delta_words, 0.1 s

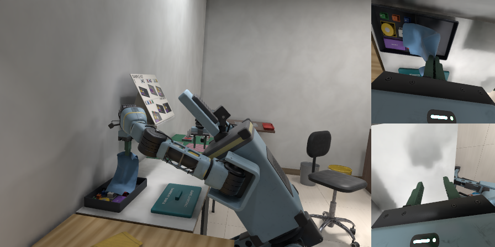R 110 431 1745, 0 100 -1, 100 0 -9, 50. L -263 395 1389, 1 100 2, 30 -3 95, 3. Base. Camera 1352, 1 16 99, 100 -6 0

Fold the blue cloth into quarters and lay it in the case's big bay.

R right 0 L right 9 down 23 away 30 tipaway 1 close 2
